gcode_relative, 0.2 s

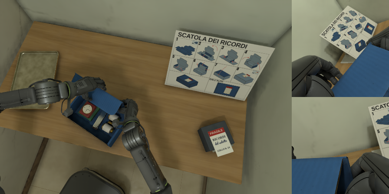R 620 -7 957, 9 82 -57, 99 -10 2, 2, tips 12 24 104, 16 38 104, 4 38 104, -10 40 101, -22 39 91. L 596 75 1018, 13 -16 -98, -90 40 -19, 56, tips 13 -4 104, 18 -73 106, 3 -72 105, -10 -73 102, -23 -75 91. Base. Camera 446 -238 1769, 29 17 -94, 48 -88 -1

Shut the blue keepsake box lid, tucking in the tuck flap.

T1 G91 G1 X-5.0 Y1.0 Z1.2 A-0.5 B-2.7 C0.3 S0.0
T2 G91 G1 X-7.7 Y0.7 Z-3.3 A1.0 B2.3 C0.0 S56.9
